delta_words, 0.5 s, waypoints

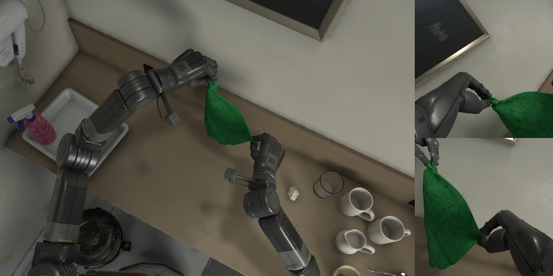R 204 988 415, -14 75 64, 51 -50 70, 0, tips 16 37 125, 25 48 125, 8 49 127, -10 43 56, -22 42 51. L 62 833 529, 50 80 34, -66 60 -45, 0, tips 16 -37 126, 26 -50 126, 8 -52 127, -10 -42 56, -22 -42 51. Camera 1258, 6 92 39, 100 -6 0

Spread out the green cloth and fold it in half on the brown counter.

R right 9 up 49 away 67 tipnear 4 ccw 3 tipright 19t502524490i496490496m497488493r500500500l500500500 L left 57 down 69 away 67 ccw 13 tipleft 1t502472489i494512495m497513493r500500500l500500500
